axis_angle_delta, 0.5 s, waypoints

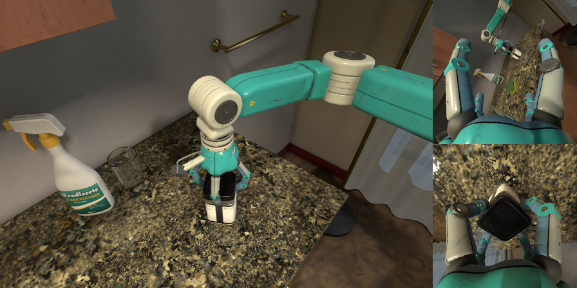R 442 -435 111, 1 0 -100, -16 -99 0, 68, tips 0 -42 123, 41 0 123, 0 39 122, -40 0 122. L 433 90 239, -13 -99 -7, -96 14 -25, 126, tips 0 73 123, 73 0 123, 0 -73 123, -73 0 123. Camera 426 -99 540, 4 -74 -68, -100 0 -6

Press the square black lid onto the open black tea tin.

right position: 0.0 -0.1 0.1; rotation: 0.38 -0.92 0.13 0.4; gripper: 5.3; thumb: 0.0 2.0 -0.5; index: -3.2 0.3 -1.0; middle: -0.1 -3.1 -1.0; ring: 3.1 0.3 -0.9
left position: 0.1 -0.1 0.0; rotation: 0.99 0.10 -0.01 0.1
